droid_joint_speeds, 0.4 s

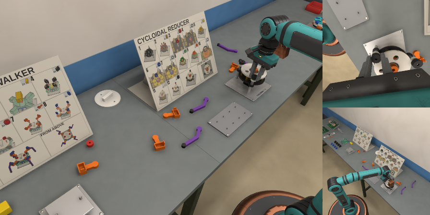R joints 3 -8 108 0 80 76, 571 -25 106, 0 -1 -100, 98 20 0, 24. Base. Camera -38 772 741, 63 -36 -69, -43 -90 7

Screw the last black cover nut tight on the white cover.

[0.00, 0.00, 0.00, 0.01, -0.01, 2.03, 1.00, 0.000, 0.000, 0.000]
